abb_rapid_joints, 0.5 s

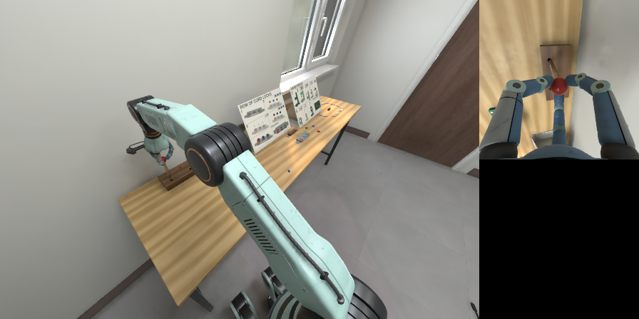R joints -12 40 48 -3 68 33, 666 137 172, 21 4 -98, 92 -35 19, 24, tips 0 -19 146, 17 10 146, -18 10 146. Torso joints 143. Base. Head -35 42. Camera 52 162 640, 60 -43 -67, -58 -82 0
MoveAbsJ [-12.0,39.7,48.3,-2.9,68.2,32.5], vmax, fine, tool0;
g_MoveTo 23.7;
Set_thumb [0.0,-19.2,145.7];
Set_index [17.1,10.2,145.8];
Set_middle [-17.7,10.3,145.9];
Set_torso [143.3];
Set_base [0.0,0.0,0.0];
Set_head [-35.4,42.4];

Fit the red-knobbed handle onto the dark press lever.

MoveAbsJ [-10.8,36.2,52.3,-2.4,67.7,31.2], vmax, fine, tool0;
g_MoveTo 8.8;
Set_thumb [0.0,-0.7,136.3];
Set_index [-7.3,-4.2,130.3];
Set_middle [6.8,-4.0,130.4];
Set_base [0.1,0.0,0.0];
Set_head [-35.3,42.4];
